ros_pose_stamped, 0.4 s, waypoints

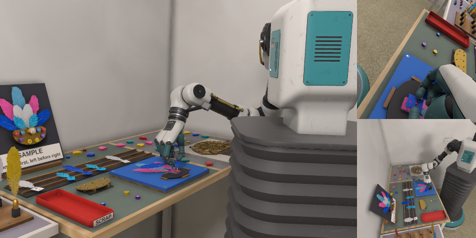R 309 -227 50, -17 -2 -99, 59 80 -11, 7, tips 17 31 107, 18 62 109, 7 44 67, -10 41 59, -21 41 54. Base. Camera 280 866 391, 2 -98 -18, -100 -3 4
pose: {position: {x: 0.3087, y: -0.2266, z: 0.0497}, orientation: {x: -0.313, y: -0.946, z: 0.034, w: 0.077}}
gripper: {position: 0.0072}
thumb: {thumb_x: 0.0175, thumb_y: 0.0308, thumb_z: 0.1069}
index: {index_x: 0.0177, index_y: 0.0617, index_z: 0.1088}
middle: {middle_x: 0.0065, middle_y: 0.0442, middle_z: 0.0670}
ring: {ring_x: -0.0101, ring_y: 0.0413, ring_z: 0.0591}
little: {little_x: -0.0213, little_y: 0.0408, little_z: 0.0537}
base: {forward: 0.0000, left: 0.0000, turn_left: 0.000}

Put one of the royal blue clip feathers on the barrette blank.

pose: {position: {x: 0.3096, y: -0.2265, z: 0.0485}, orientation: {x: -0.314, y: -0.946, z: 0.030, w: 0.075}}
gripper: {position: 0.0000}
thumb: {thumb_x: 0.0175, thumb_y: 0.0336, thumb_z: 0.1050}
index: {index_x: 0.0181, index_y: 0.0575, index_z: 0.1067}
middle: {middle_x: 0.0065, middle_y: 0.0442, middle_z: 0.0664}
ring: {ring_x: -0.0102, ring_y: 0.0412, ring_z: 0.0589}
little: {little_x: -0.0208, little_y: 0.0408, little_z: 0.0538}
base: {forward: 0.0001, left: 0.0000, turn_left: 0.000}
